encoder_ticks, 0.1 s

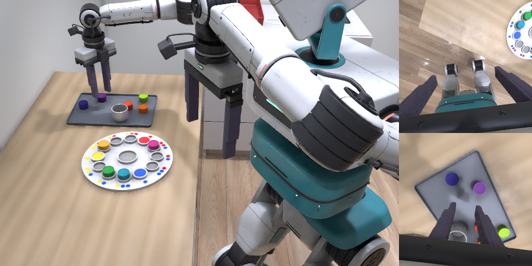R joints 42 93 -46 72 -86 87 -131, 335 -669 74, 0 1 -100, -93 -37 0, 42. L joints 121 8 -80 98 -57 99 -85, 304 -30 302, 0 0 -100, 0 -100 0, 128. Torso joints 314. Base. Camera 660 530 790, -41 -69 -59, -87 50 2
2529,3105,1519,2870,1069,3036,554,42,3429,2141,1141,3159,1401,3172,1081,128,314,0,0,2048

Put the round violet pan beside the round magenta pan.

2536,3068,1538,2755,1031,3051,476,42,3429,2141,1141,3158,1401,3172,1081,128,314,0,0,2048
